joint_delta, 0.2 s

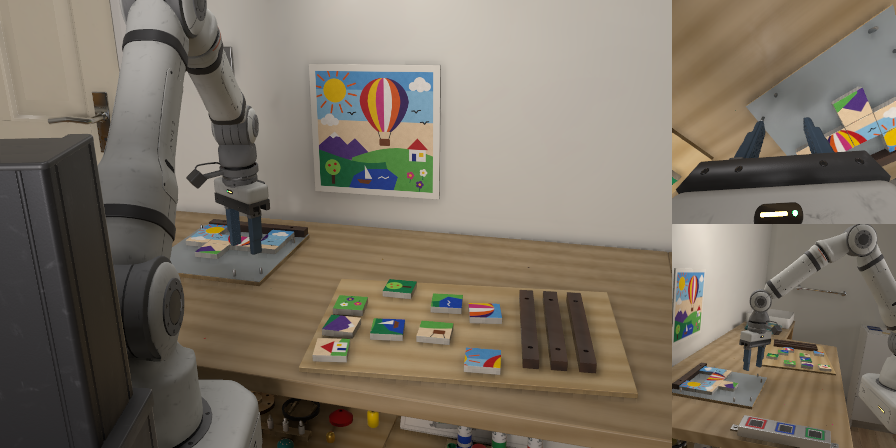R joints 2 32 102 0 45 -139, 595 -22 62, 0 0 -100, 69 73 0, 55. Torso joints 428. Base. Camera -669 -313 561, 94 9 -34, 8 -100 -4

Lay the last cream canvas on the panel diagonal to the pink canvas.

R538446595494461546500
